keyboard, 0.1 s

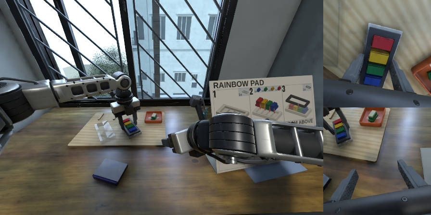R 51 277 279, -29 69 66, 91 0 40, 80. L -152 341 430, 0 100 0, 80 0 59, 51. Base. Camera 378, 0 50 87, 100 0 0

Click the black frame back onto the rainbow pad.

L> r2 x10
